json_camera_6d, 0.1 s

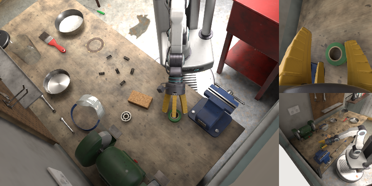R 159 97 1132, 0 98 19, -77 -12 63, 79. Camera 1129, -14 -43 -89
{"arm": {"position": [0.159, 0.097, 1.132], "rotation": [-0.643, 0.140, -0.753, -0.766, -0.122, 0.632], "gripper": 0.079}}

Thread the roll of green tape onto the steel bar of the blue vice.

{"arm": {"position": [0.160, 0.107, 1.145], "rotation": [-0.643, 0.141, -0.753, -0.766, -0.123, 0.632], "gripper": 0.079}}
